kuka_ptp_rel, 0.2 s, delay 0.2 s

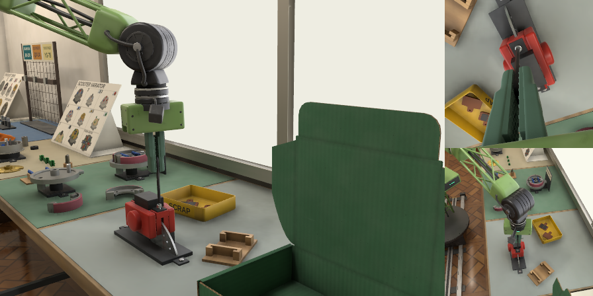R joints 5 45 67 -1 67 -131, 1027 -86 157, 1 -2 -100, -81 -59 0, 4. Torso joints 538. Base. Camera 1286 -922 395, -15 97 -21, 99 15 -2

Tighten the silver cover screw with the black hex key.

PTP_REL {A1 0.00, A2 -0.06, A3 0.01, A4 0.03, A5 0.01, A6 -0.85}
GRIP(0.0)
